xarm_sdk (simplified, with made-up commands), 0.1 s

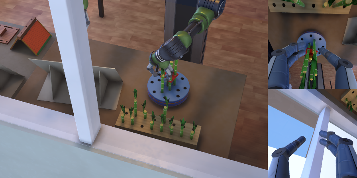R 694 -250 549, 64 11 -76, -53 79 -32, 34, tips 0 -26 146, 12 25 147, -12 25 147. L 543 72 265, -14 3 -99, 3 -100 -3, 34, tips 0 26 146, 12 -25 146, -12 -25 147. Base. Camera 1700 464 1602, -59 -27 -76, -39 92 -2
right.set_servo_cartesian([693.9, -249.9, 548.7, -157.0, 33.9, -133.0])
right.set_gripper_position(229)
right.move_thumb(0.0, -26.1, 145.7)
right.move_index(11.5, 25.1, 147.0)
right.move_middle(-11.5, 25.0, 146.8)
left.set_servo_cartesian([543.4, 72.3, 265.0, -178.1, 8.1, 2.1])
left.set_gripper_position(229)
left.move_thumb(0.0, 26.3, 146.0)
left.move_index(11.5, -25.0, 146.5)
left.move_middle(-11.5, -24.6, 146.8)
base.move(0.0, 0.0, 0.0)

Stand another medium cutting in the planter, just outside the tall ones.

right.set_servo_cartesian([694.4, -249.5, 548.6, -157.0, 33.9, -133.0])
right.set_gripper_position(230)
right.move_thumb(0.0, -26.2, 145.6)
right.move_index(11.5, 25.2, 146.9)
right.move_middle(-11.5, 25.1, 146.8)
left.set_servo_cartesian([599.4, 108.7, 286.1, -178.6, 8.6, 22.5])
left.move_thumb(0.0, 26.3, 145.9)
left.move_index(11.5, -25.4, 147.3)
left.move_middle(-11.5, -24.8, 146.7)
base.move(0.1, 0.0, 0.0)
